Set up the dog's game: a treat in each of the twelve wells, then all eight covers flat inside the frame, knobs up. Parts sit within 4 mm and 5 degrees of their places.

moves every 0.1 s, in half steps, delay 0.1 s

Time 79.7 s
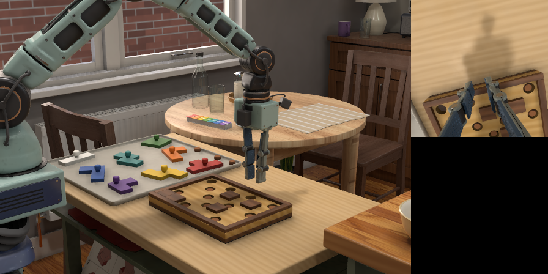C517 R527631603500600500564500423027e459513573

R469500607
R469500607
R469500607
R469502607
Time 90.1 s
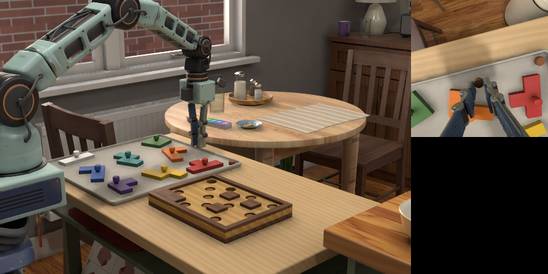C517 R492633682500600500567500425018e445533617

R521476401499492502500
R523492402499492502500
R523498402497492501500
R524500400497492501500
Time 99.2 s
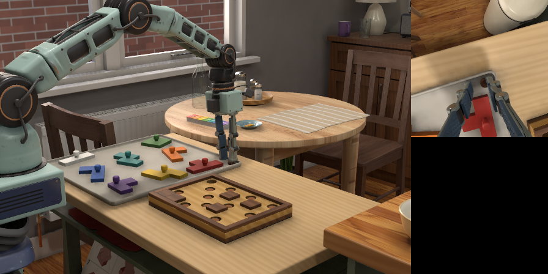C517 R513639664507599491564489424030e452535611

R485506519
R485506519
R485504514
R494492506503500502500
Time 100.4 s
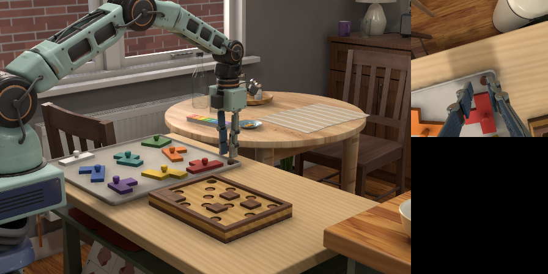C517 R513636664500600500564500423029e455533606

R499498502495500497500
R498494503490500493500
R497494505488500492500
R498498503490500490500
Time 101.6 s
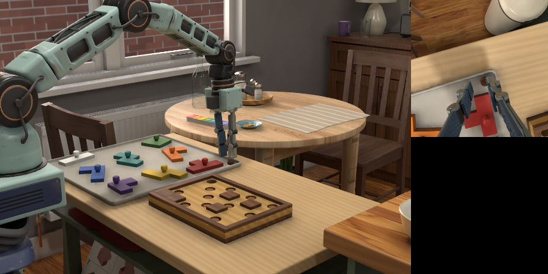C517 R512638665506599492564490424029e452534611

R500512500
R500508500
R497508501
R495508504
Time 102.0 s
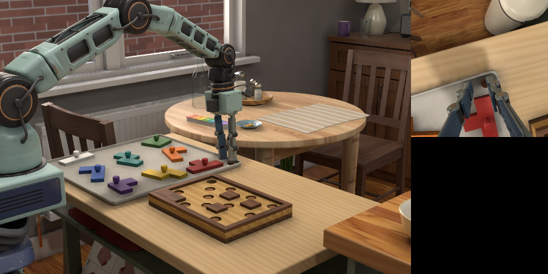C517 R512639665507599492564490424029e452535612

R491508506
R486506510
R482508512
R486506510
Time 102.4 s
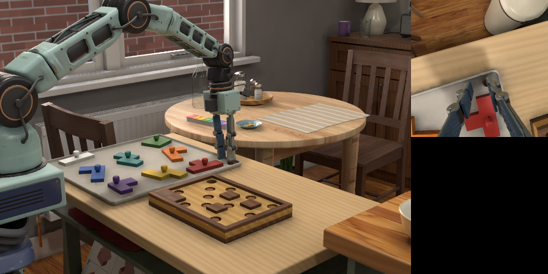C517 R511639666507599492564489424030e451535612

R493494503502500504500
R501482496504500505496
R512478486507500507500
R516484484510500510500
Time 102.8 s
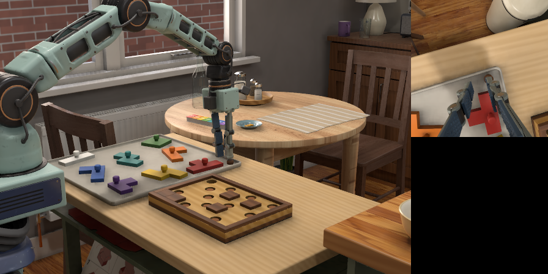C517 R510637666505600494564492423025e451534611

R515494486510500507500
R508500491507500504500
hold
hold
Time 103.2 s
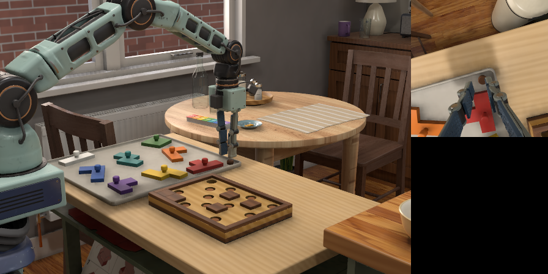C517 R513635663500600500564500423025e455532606

hold
R498500499502506497500
R499500497506514492500
R496498495511524483500
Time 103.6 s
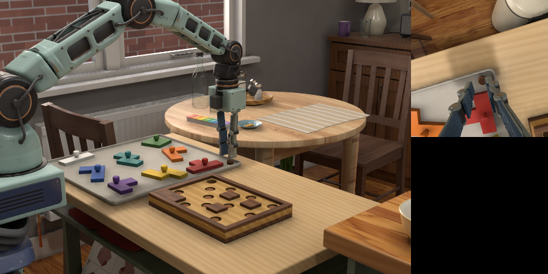C517 R513636663502600501561500421025e454531606

R494498494515532478500
R494498494515536474500
R496500495514536473500
R495502497511536473500
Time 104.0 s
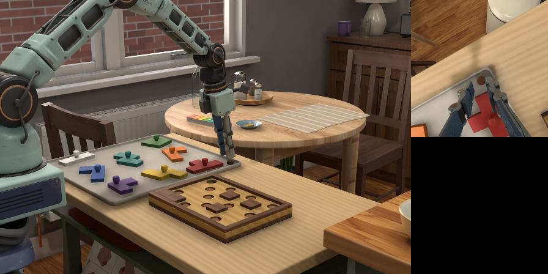C517 R512636662520598509541500409025e446520605

R495502497508534474500
R496502499505526479500
R497500501503518485500
hold
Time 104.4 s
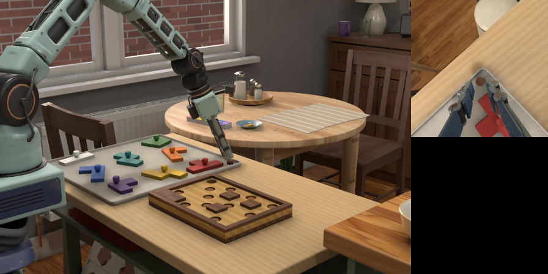C517 R511636661538592508519500402025e433516612

hold
hold
hold
R500500500497494505500
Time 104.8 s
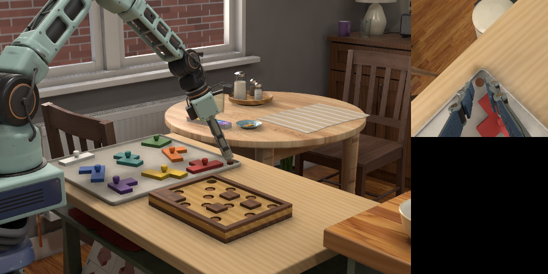C517 R511636661540592507517500401025e430516614

R503500499493488510500
R507498500487478515500e550508473
R508498503483470522500
R511498502480466523500
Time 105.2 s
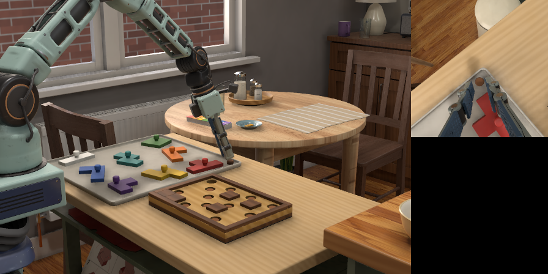C517 R512636661531595505530495405025e436517611

R508500503477464523500
R507500504475464522500
R507500504476466518500
R504502505481474511500
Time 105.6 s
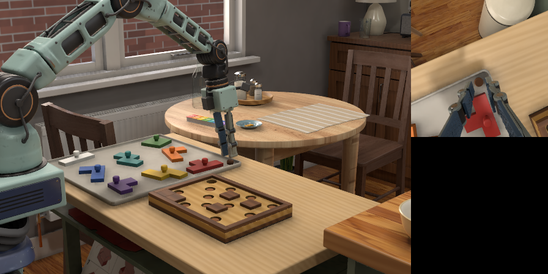C517 R513635662514599493555487418025e447526609

R502502504488484507500
R502502501493492503500
hold
hold
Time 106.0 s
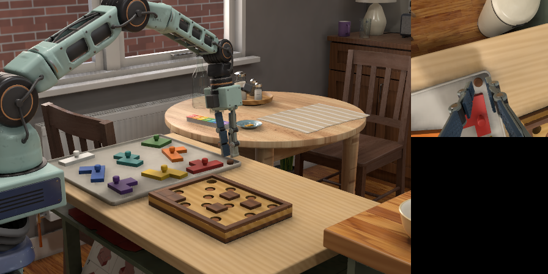C517 R514636663511598486564483426025e450534612

hold
R499504502
R499510502
R500514500
R500514500
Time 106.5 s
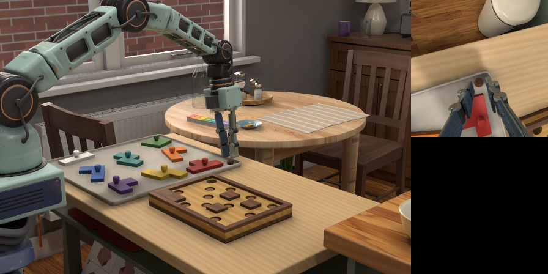C517 R514637663511598486564483425025e450535613

R500514500
R500514500
R500510500
hold
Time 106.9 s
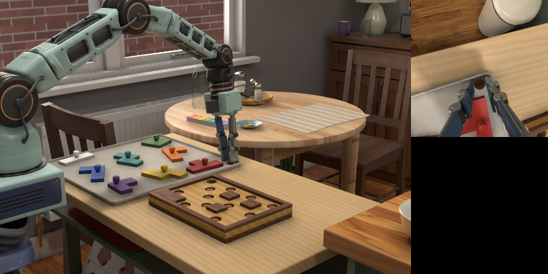C517 R514640663511598486564483425025e451536613

R500500500
R500500500500500500490
hold
hold
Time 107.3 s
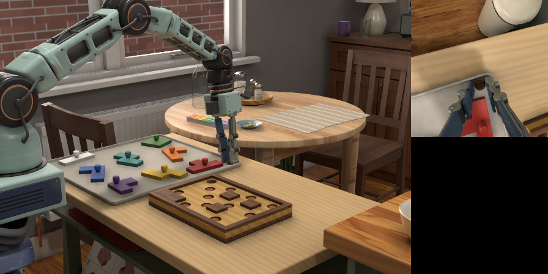C517 R514640663511598486564483425025e451536613

hold
R499498497
R497488491502500501495
R493472478503500502500
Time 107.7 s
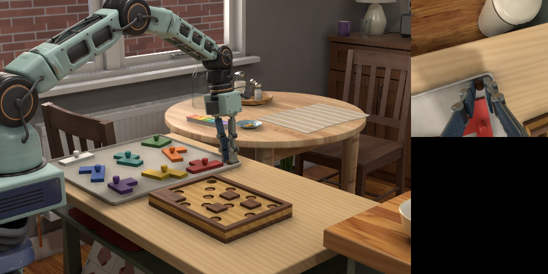C517 R514640662511598486564482425019e451536613

R488454451505500503500
R481444422506500506500
R475454406507502507500
R473474397506502509500
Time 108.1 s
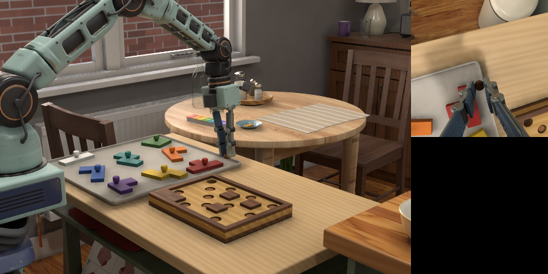C517 R511632652509599490565486425018e449522604

R471492396506500509500
R473498397506500509500
R473504397506502509500
R476508404506502509500
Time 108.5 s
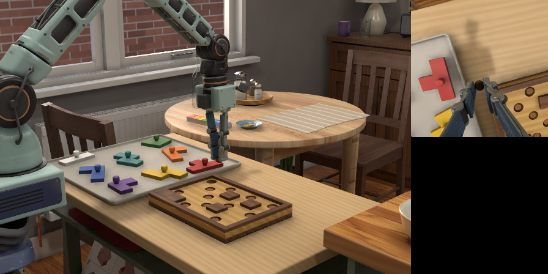C517 R505628630504600496565494424018e446508589

R481514429506500506500
R489514456502500504500
R495510479
hold
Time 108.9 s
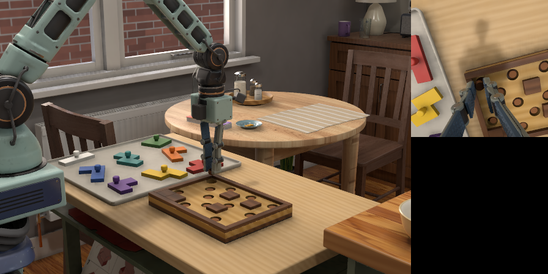C517 R501631614500600500564500423018e445503579

hold
hold
R500508500
R500514500
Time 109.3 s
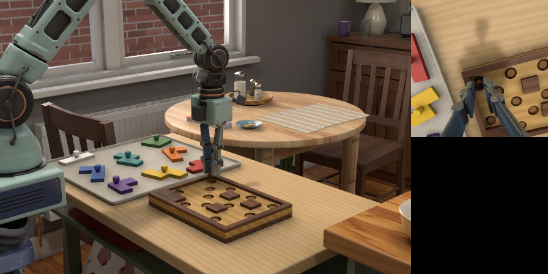C517 R501631613500600499564500423018e446503579

R500514500
R500512500
R500508500
R500504500500500500510
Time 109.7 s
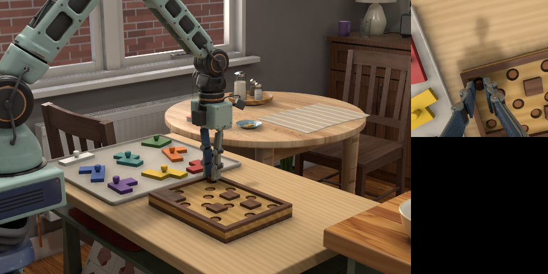C517 R501634613499600499564500423018e447504579

R500500500500500500507
hold
hold
R497498501
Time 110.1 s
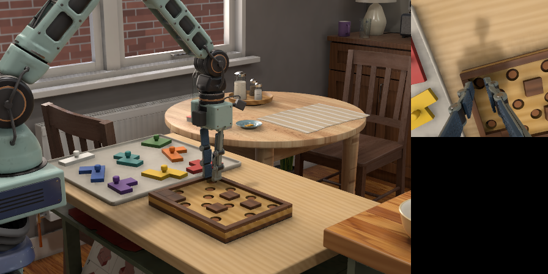C517 R501634613500600499564500423025e447504579

R484488502
R466478504
R437476503
R415482505500500500506
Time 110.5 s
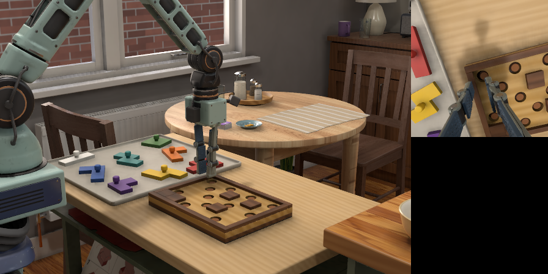C517 R496631614500600500564500423026e444502579

R403490507
R401496508
R401500508
R398500508
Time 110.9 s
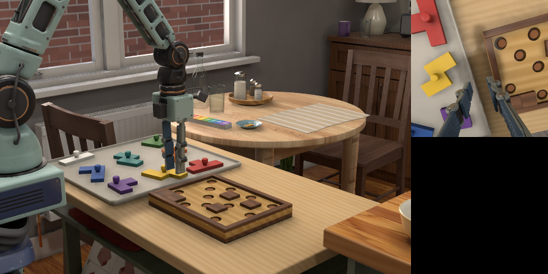C517 R475629615500600500564500423032e432494578

R398500508502500501500
R399502507
R402506506
R408510508
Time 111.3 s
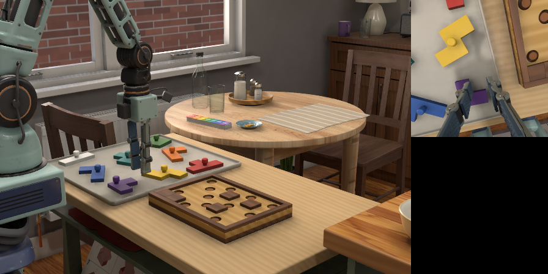C517 R452630617501600500564500423032e420489577

R431512506
R456514504
R480510501
hold
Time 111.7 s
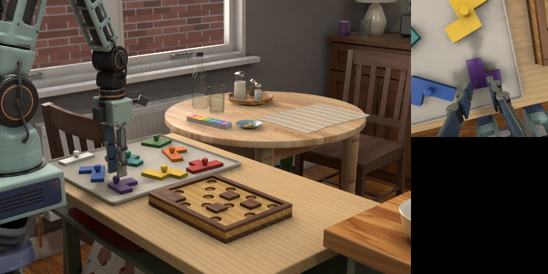C517 R439632618500600500564500423032e415488578

R500500500
hold
R500502500
R499510502
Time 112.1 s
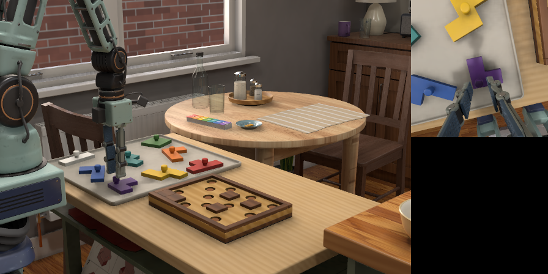C517 R439633618500600500564500423032e415488578

R499522502
R499526502
R500522500499502502500
R501514498
